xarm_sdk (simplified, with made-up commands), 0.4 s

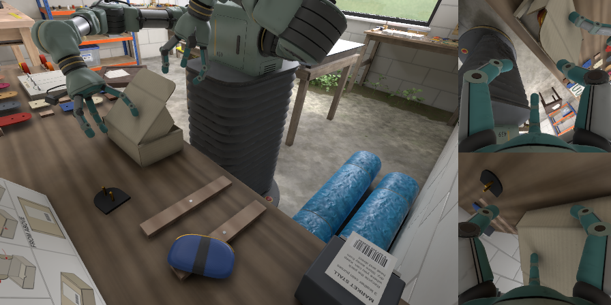R 585 43 900, -13 55 -82, -84 -50 -20, 126, tips 0 -70 147, 61 35 147, -63 35 146. L 374 91 1021, 17 -30 -94, 96 -14 22, 81, tips 0 49 147, 42 -24 147, -42 -24 146. Base. Camera 768 664 1242, -59 -55 -59, -71 70 6
right.set_servo_cartesian([585.5, 42.9, 899.7, -166.3, 32.3, -52.0])
right.set_gripper_position(754)
right.move_thumb(0.0, -70.3, 146.8)
right.move_index(61.0, 35.2, 146.8)
right.move_middle(-63.0, 35.5, 146.1)
left.set_servo_cartesian([373.6, 91.5, 1020.5, 166.8, 15.3, 77.9])
left.set_gripper_position(486)
left.move_thumb(0.0, 48.7, 146.7)
left.move_index(42.0, -24.2, 146.6)
left.move_middle(-42.1, -24.2, 146.5)
base.move(0.0, 0.0, 0.0)

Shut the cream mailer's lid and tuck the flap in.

right.set_servo_cartesian([586.0, 41.9, 897.8, -166.1, 31.7, -51.7])
right.set_gripper_position(736)
right.move_thumb(0.0, -70.2, 146.9)
right.move_index(60.7, 35.3, 146.7)
right.move_middle(-56.0, 37.5, 147.1)
left.set_servo_cartesian([340.4, 36.7, 1044.0, 186.1, 15.6, 86.2])
left.set_gripper_position(561)
left.move_thumb(0.0, 55.3, 146.6)
left.move_index(48.2, -27.6, 146.6)
left.move_middle(-48.1, -27.6, 146.5)
base.move(0.2, 0.1, 0.0)
